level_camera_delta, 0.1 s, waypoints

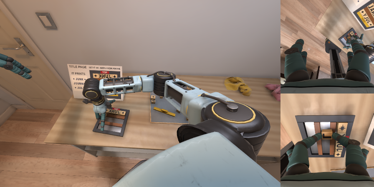R -196 534 287, 1 100 0, 16 0 99, 22, tips 19 -19 131, 19 19 132, -19 94 114, -19 -94 114. L -437 219 235, 0 100 0, 81 0 59, 112, tips 19 66 131, 19 -66 131, -19 -66 131, -19 66 131. Base. Head -36 50. Camera 601, 0 77 64, 100 0 0

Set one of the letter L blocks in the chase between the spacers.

R489500495500500501485t500505498i500490497m500500500r500500500 L501500500 B500500500 E501500
